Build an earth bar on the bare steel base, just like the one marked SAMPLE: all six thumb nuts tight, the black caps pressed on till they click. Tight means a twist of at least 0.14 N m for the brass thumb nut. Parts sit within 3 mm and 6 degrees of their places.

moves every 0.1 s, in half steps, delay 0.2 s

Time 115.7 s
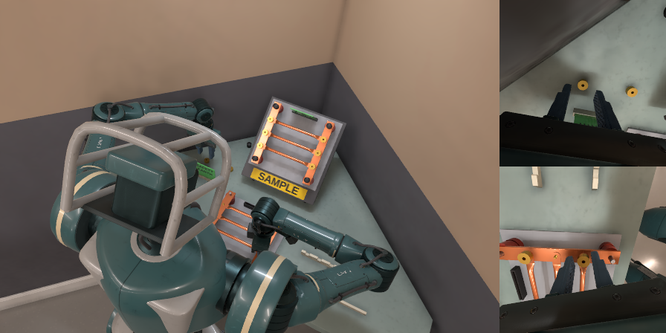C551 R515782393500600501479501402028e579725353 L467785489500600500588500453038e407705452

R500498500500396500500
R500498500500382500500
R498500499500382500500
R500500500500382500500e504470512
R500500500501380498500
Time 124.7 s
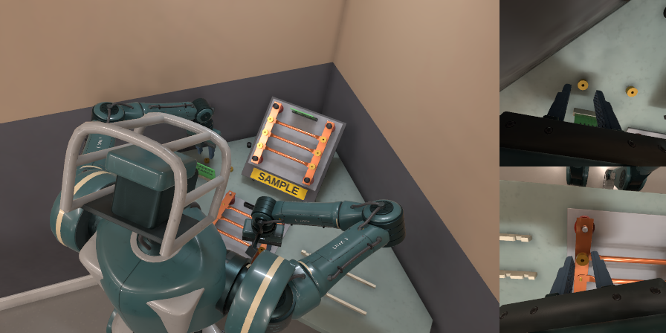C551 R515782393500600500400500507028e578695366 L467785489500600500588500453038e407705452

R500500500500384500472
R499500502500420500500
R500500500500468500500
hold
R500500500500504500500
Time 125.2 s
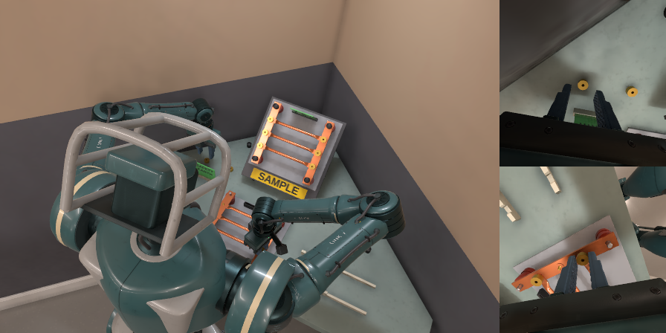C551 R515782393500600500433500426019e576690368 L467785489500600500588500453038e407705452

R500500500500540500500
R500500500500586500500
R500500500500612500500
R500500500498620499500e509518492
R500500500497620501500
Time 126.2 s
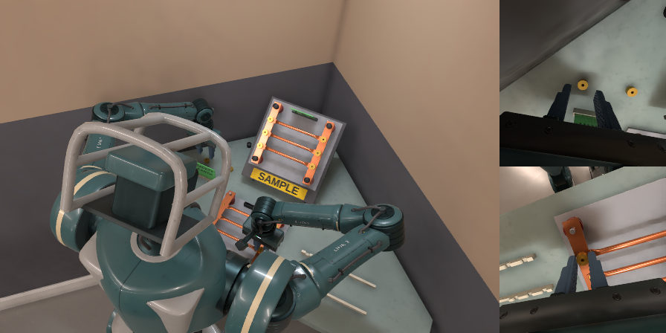C551 R515782393501600500422501563019e579698365 L467785489500600500588500453038e407705452

R500500500500620500500
R500500500500618500500
R500500500500618500500
R500500500500620500500e503520490
R500500500500620500500
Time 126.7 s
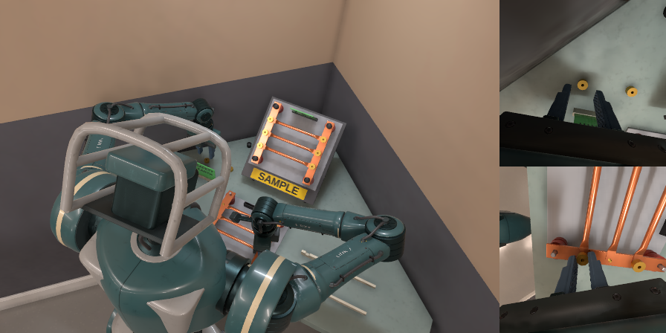C551 R515782393500600500522500598019e580704362 L467785489500600500588500453038e407705452

R500500500500618500500
R500500500499618502500
R500500500499620502500e502522488
R502502501500620500500
R501502503500620500500
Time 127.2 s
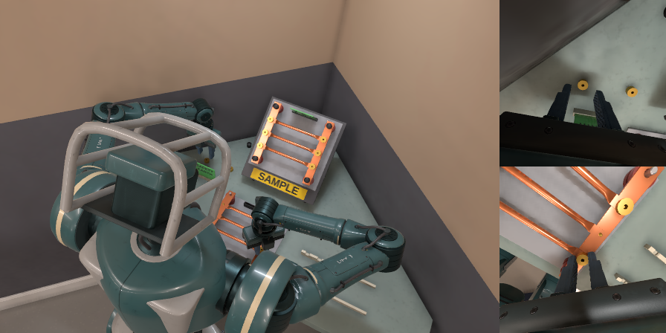C551 R515782393499600500597501524018e581711359 L467785489500600500588500453038e407705452

R501502503500620500500
R502502501500620500500e497524491
R502502501500620500500
R502502501500620500500
R504502501500618500500
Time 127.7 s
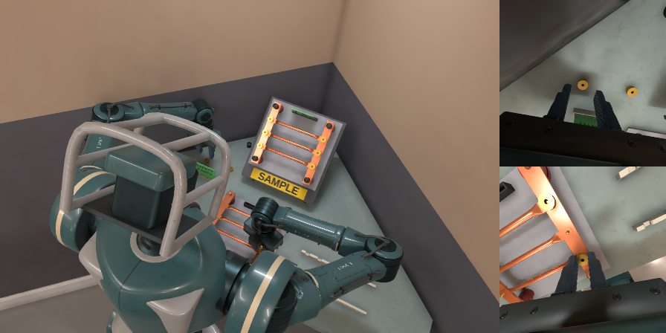C551 R515782393500600501565501424018e581718356 L467785489500600500588500453038e407705452

R504502501499616502500e495522490
R504502501500582500500
R504502501500534500500
hold
hold
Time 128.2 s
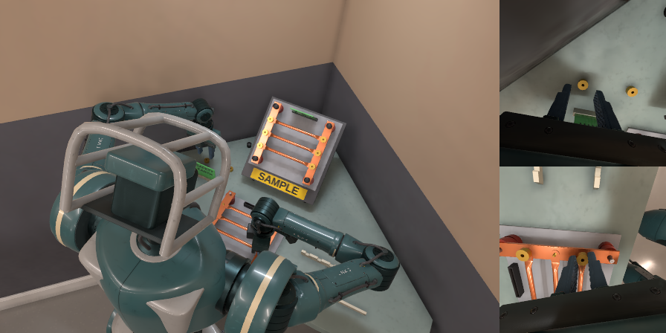C551 R515782393500600501480501402018e579724353 L467785489500600500588500453038e407705452

R500500500500500500500
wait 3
R500500500500498500514
R500500500500500500510
R500500500500500500500
hold
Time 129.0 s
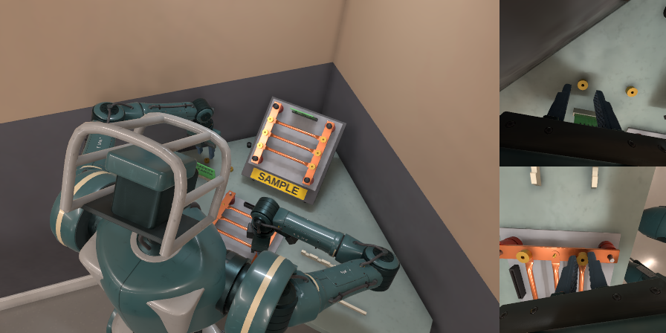C551 R515782393500600501479501402021e579724353 L467785489500600500588500453038e407705452

R500500500500488500500
R502500501501446498500
R502502501501404498500
R500502500500384500500
R500500500500380500500e504470512
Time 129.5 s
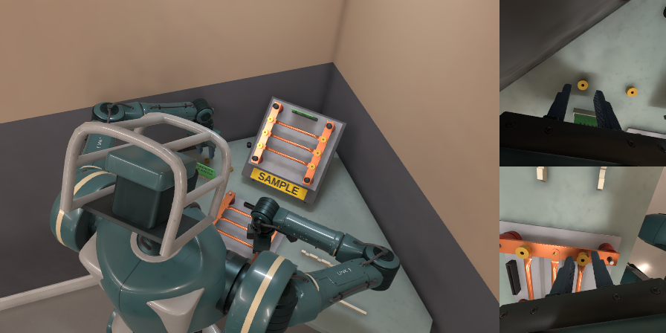C551 R515782393500600501496501400028e580723354 L467785489500600500588500453038e407705452

R500500500500380500500
R500500500501382498500
R501500498501382498500e502470513
R498498499500380500500
R498498499500380500500
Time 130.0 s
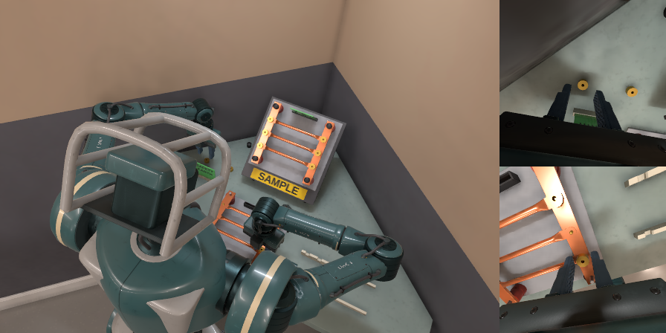C551 R515782393500600500587500450028e581717356 L467785489500600500588500453038e407705452

R500500500500380500500
R500500500500380500500e501472511
R500500500500380500500
R500500500500382500500
R500500500500382500500e499476510
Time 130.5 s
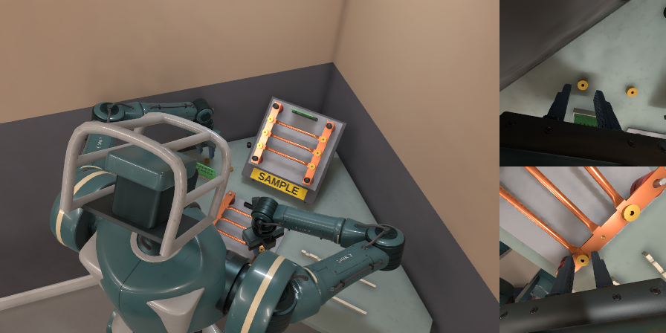C551 R515782393500600500583500556028e581709360 L467785489500600500588500453038e407705452

R500500500502380501500
R500500500502380501500
R500500500501380498500e496470513
R500500500501382498500
R500498500500382500500
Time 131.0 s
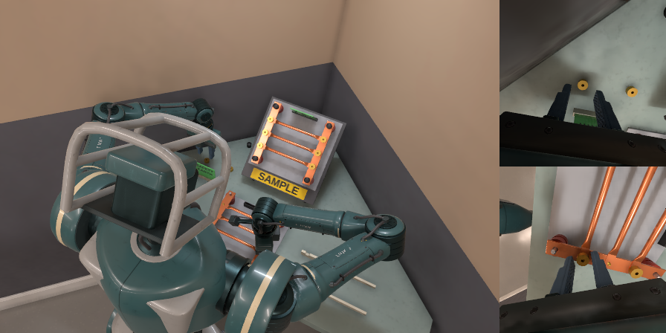C551 R515782393500600500487500599028e580703362 L467785489500600500588500453038e407705452

R500500500500380500500
R500500500500380500500
R500500500501380498500e491472514 Le498500499
R500500500501380498500
R498500499500380500500
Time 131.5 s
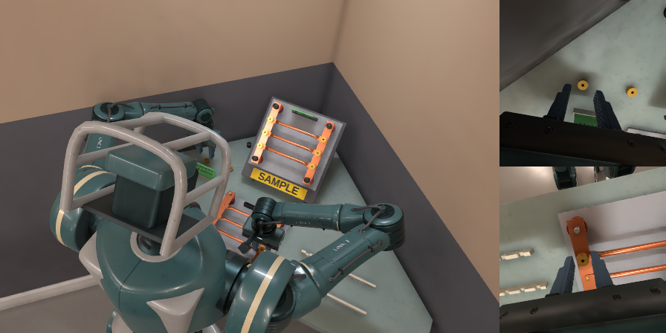C551 R515782393500600500406500533028e579697365 L467785489500600500588500453038e407705452

R500500500500382500500
R499500502500392500472e490476511
R500500500500436500500
R500498500500476500500
hold
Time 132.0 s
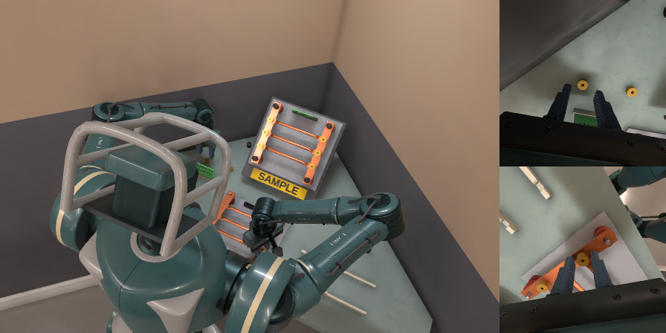C551 R515782393500600500426500433022e576690368 L467785489500600500588500453038e407705452

R500500500500512500500
R500500500500552500500
R500500500500592500500
R500500500500612500500
R500500500500616500500e509520490
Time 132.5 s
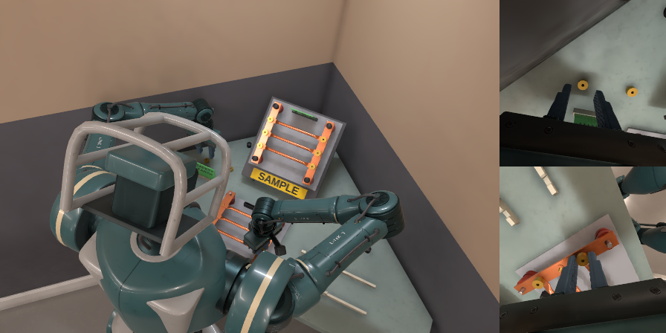C551 R515782393500600500422500437019e576690368 L467785489500600500588500453038e407705452

R500500500499614502500
R500500500499614502500
R500500500499614502500
R500500500500614500500e504518493
R500500500500614500500
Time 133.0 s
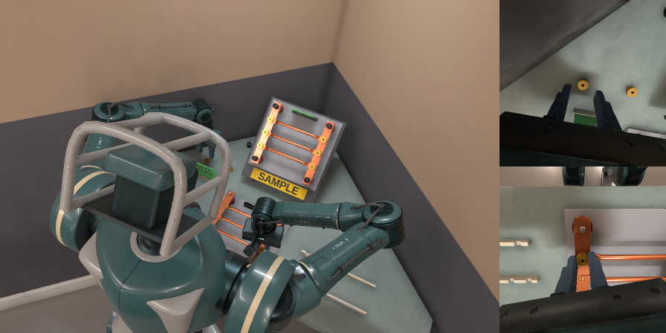C551 R515782393500600500407500536018e579697365 L467785489500600500588500453038e407705452

R500500500499614502500
R500500500499616502500
R500500500500614500500e502520492
R500500500500614500500
R500500500499614502500
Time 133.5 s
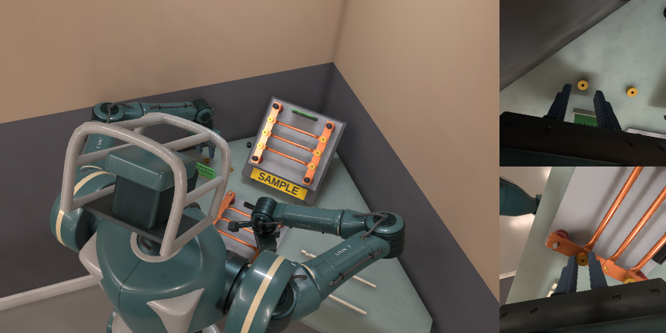C551 R515782393500600500486500599018e580703362 L467785489500600500588500453038e407705452

R500500500499616502500
R500500500500614500500e501522492
R500500500498614499500
R500500500499614502500
R502500501499614502500e499522489
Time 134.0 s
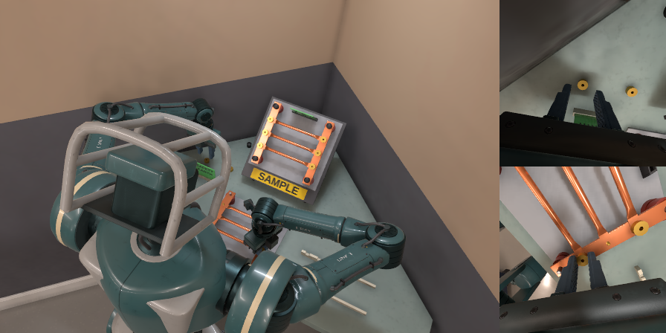C551 R515782393500600500579500561018e581709360 L467785489500600500588500453038e407705452

R502500501500610500500
R502500501500598500500
R502500501500584500500
R502500501500576500500
R502500501500570500500e499510496
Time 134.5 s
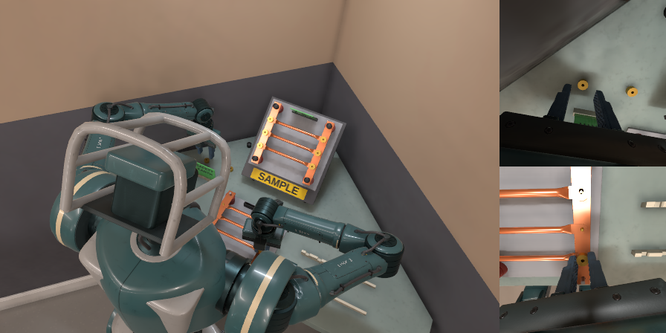C551 R515782393500600500594500465018e581716357 L467785489500600500588500453038e407705452

R502500501500554500500
R500500500500492500500
hold
hold
hold
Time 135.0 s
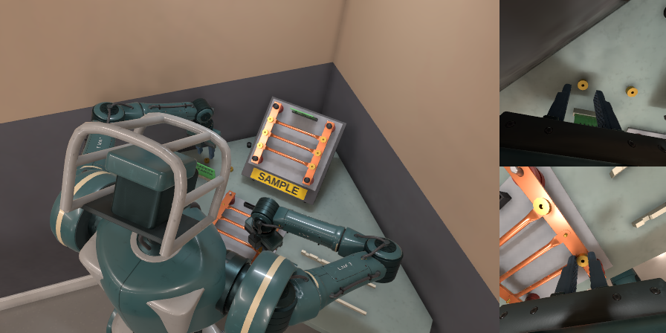C551 R515782393500600501571501429018e581718356 L467785489500600500588500453038e407705452

hold
R499500497500498500514 L500518500
R499500497500498500513 L500536500
R500500500500500500500 L501542498
L500534500
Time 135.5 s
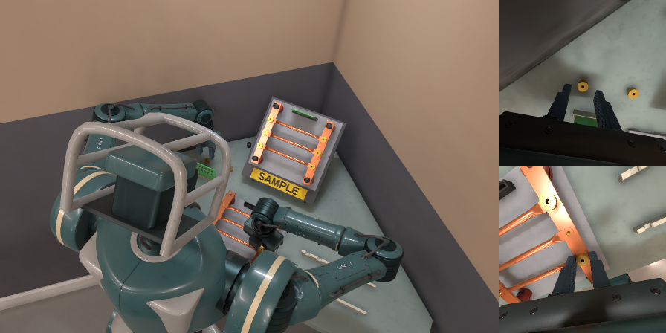C551 R515782393500600501575501434027e581718356 L467788489500600500588500453038e407706452

L500520500
hold
hold
L500500500500500500462
hold
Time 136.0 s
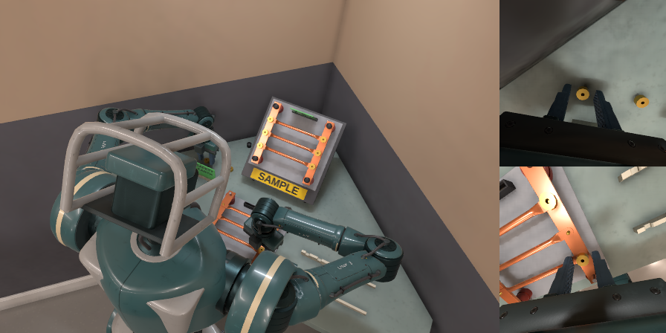C551 R515782393500600501575501434031e581718356 L467794489500600500588500453038e409710451

hold
hold
hold
hold
R502498501 L500496500
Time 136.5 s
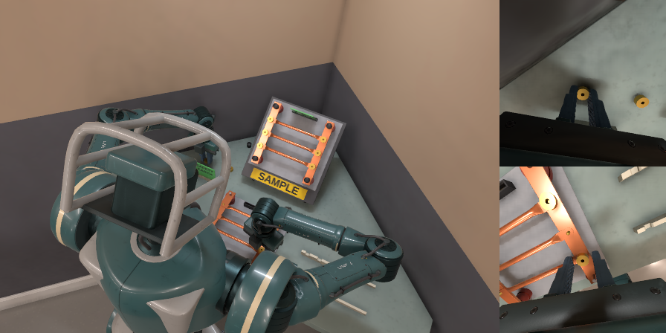C551 R515782393500600501575501434031e581718356 L467794489500600500588500453018e409710451

R510482501500496500500 L500480500500498500500
R523468501500492500505 L501460496500494500500
R555470505500486500500 L505436485500488500500
R584480506500480500500 L509422473500484500500e478456503
R603488508500476500500 L516424452500478500500e477454501
R608496510500472500500 L520436431500474500500e481462500
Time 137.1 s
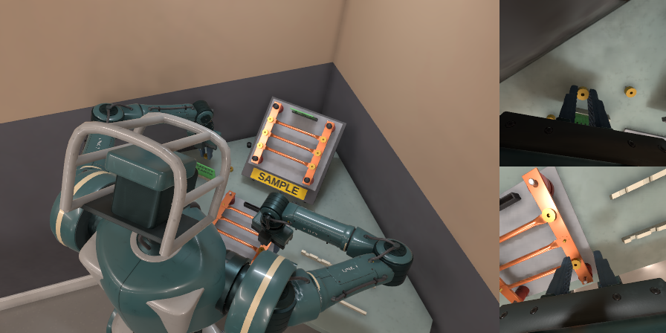C551 R523777394500600501580500440036e584714352 L468784487500600500591500458018e406706452

R608502510501466498500 L527456416498472499500e489472501
R607506508501464498500 L530474409498468499500
R604506509500464500500 L531486405498468499500
R603508508500462500500e505482464 L531494405498468499500
R603510508501462498500 L531502405498470499500
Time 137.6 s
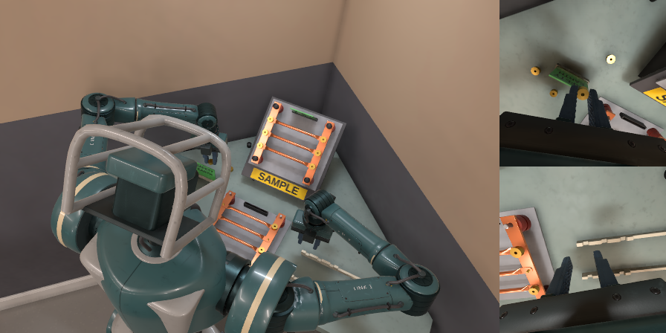C551 R552776396500600500594500465036e591708333 L474771466500600501599500483018e402697452

R606510509501462498500 L532506403500472500500
R607512508501464498500 L530508409500476500500
R606512509501468498500 L529510419498480499500
R603516508501474498500 L520514439498486499500
R592518507501478498500 L512516464500492500500
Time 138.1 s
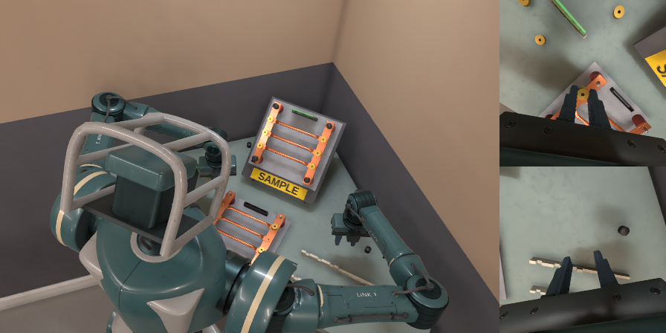C551 R580779398500600500600500498036e592705326 L482771441500600501600500508018e409696452

R570518506501482498500 L505510485
R544516506501488498500
R520510502 L500500500498500499500
R506504500 L500500500
hold
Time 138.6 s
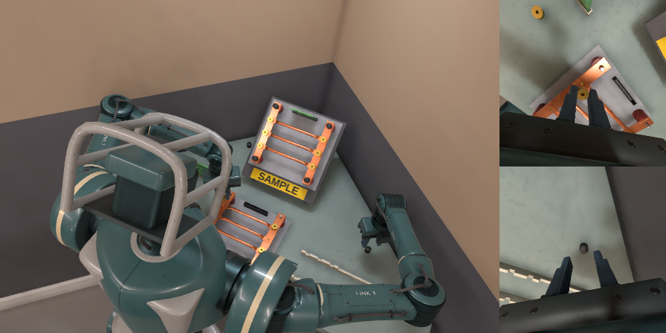C551 R599784400500600500599500514036e591706328 L484774434500600500599500513018e414699453

hold
L500514500
L500528500
L500530500
L500524500
L500520500
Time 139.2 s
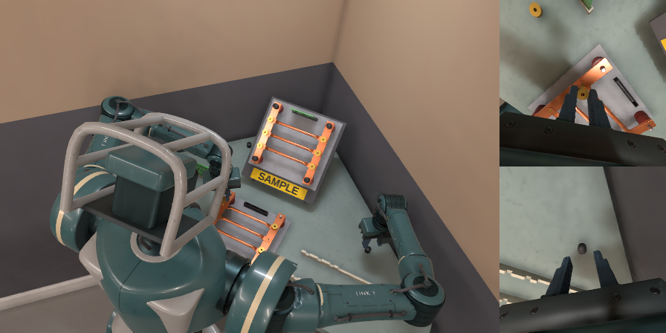C551 R600784400500600500599500514036e591707328 L484777434500600500599500514018e414700452

L500516500500508500500
L500508500502550501500
L500502500502594501500e508486501
L500502500500614500500
L500502500500618500500
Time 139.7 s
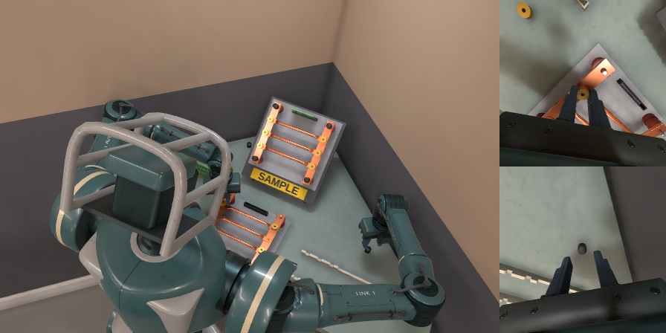C551 R599784400500600500599500514036e591706328 L484781434500600500600500498018e415703452

L500502500502618501500e506490500
L500502500502620501500
L500502500502618501500
L500502500502618501500e506490500
L500502500502620501500
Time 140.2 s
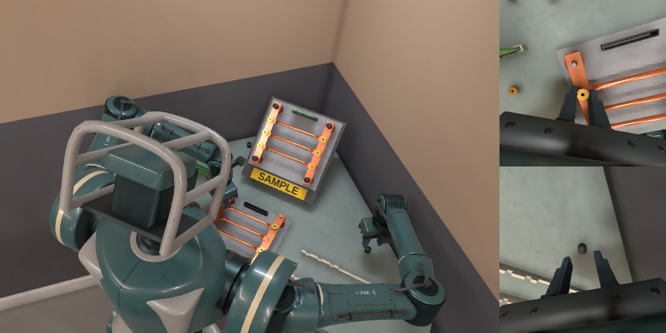C551 R600784400500600500599500514036e591706328 L484781434501600500545500411018e416699452

L500502500502620501500
L500502500502620501500e508488501
L500502500502618501500
L500502500502618501500
L500502500502620501500e509490499
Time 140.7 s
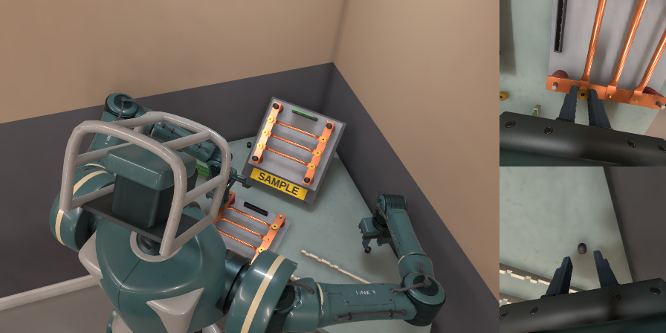C551 R599784400500600500599500514036e591706328 L484781434501600499441500419018e417697452

L500502500502620501500
L500502500502618501500
L500502500502620501500e504494499
Re501494504 L500502500502620501500
L500502500502618501500
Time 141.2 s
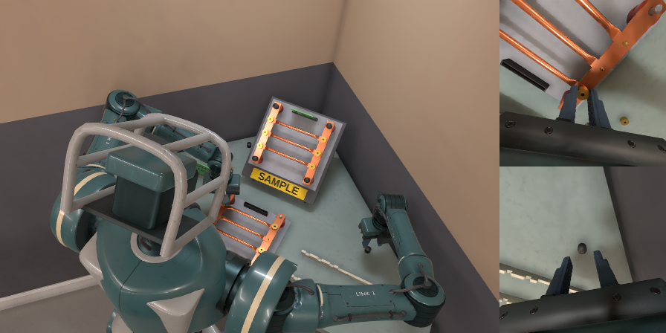C551 R600784400500600500599500514036e591707328 L484782434500600499401500516018e419695452

L500502500502618501500
L500502500500620500500e504494499
L500502500500612500500
L500502500502570501500
hold
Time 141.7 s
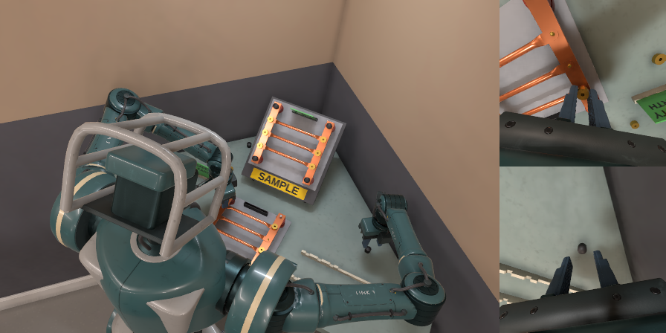C551 R599784400500600500599500514036e591706328 L484782434500600500471500596018e420692452

L500502500500504500500
hold
hold
L500502500500500500514
L500502500500500500510
hold
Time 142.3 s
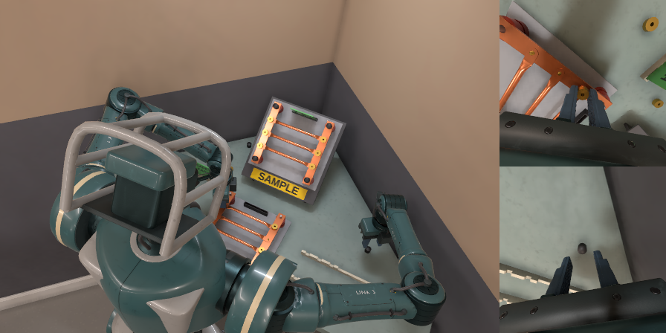C551 R599784400500600500599500514036e591706328 L484782434500600500502500600018e420692452

L502500501500498500500
L500500500500490500500
L500500500500450500500
L500500500498406499500e496502501
L500500500498386499500
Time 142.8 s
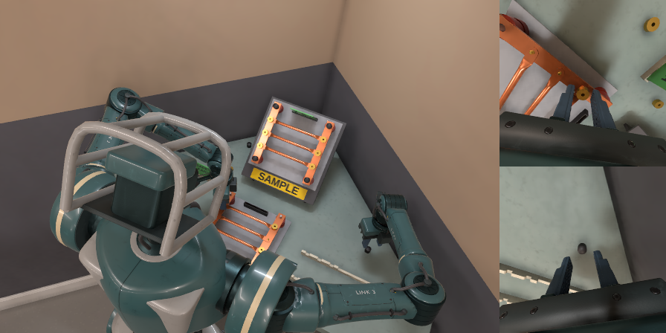C551 R600784400500600500599500514036e591706328 L484782434500600500499500600028e420692452

L500498500500382500500
L500500500500380500500e500504500
L500500500498380499500
L500500500498380499500
L500500500500380500500e496508501
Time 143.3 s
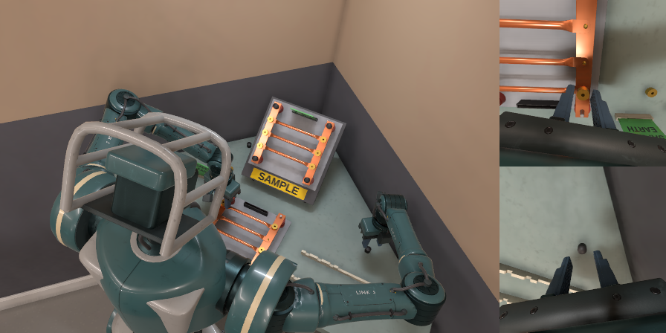C551 R599784400500600500599500514036e591706328 L484782434500600500416500554028e419694452

L500500500500380500500
L500500500498380499500e500506500
L500500500498380499500
L500500500500380500500
L500500500500380500500e496506501
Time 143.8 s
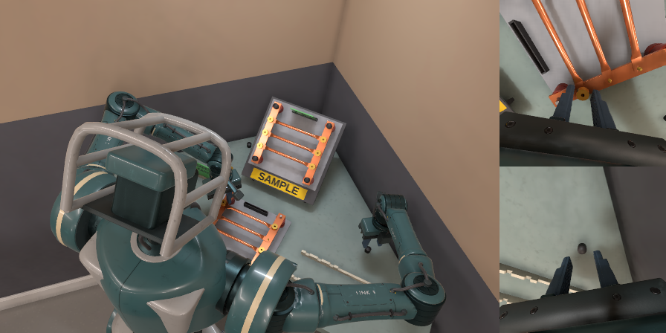C551 R600784400500600500599500514036e591706328 L484782434501600500414500449028e418696452

L500500500498382499500
L500500500498382499500
L500500500500380500500e496506501
L500500500500380500500
L500500500498382499500
